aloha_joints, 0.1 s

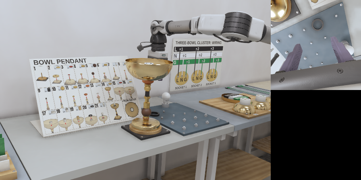R joints -75 103 99 74 75 86 -76, 719 387 193, 0 0 -100, 98 -18 0, 64. Torso joints 650. Base. Camera -248 1183 425, 80 -56 -23, -57 -82 4
[-1.314, 1.797, 1.726, 1.283, 1.307, 1.494, -1.326, 0.58, 0.650, 0.000, 0.000, 0.000]

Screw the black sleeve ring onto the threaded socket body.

[-1.305, 1.731, 1.780, 1.292, 1.350, 1.420, -1.408, 0.58, 0.650, 0.000, 0.000, 0.000]
